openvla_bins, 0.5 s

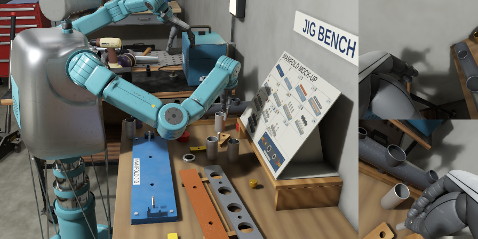R 176 -42 1443, 1 91 42, 25 -41 88, 0, tips 17 40 123, 21 51 123, 4 57 126. L 6 -295 1545, 1 90 43, -87 21 -44, 96, tips 15 12 123, 21 -106 124, 4 -106 125. Base. Camera 713, -1 -90 -43

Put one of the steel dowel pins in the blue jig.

128 128 128 128 128 128 0 127 127 128 128 128 128 128 128 128 128 128 128 128 128 128 255 128 128 128 128 128 128 128 128 128 126 125 121
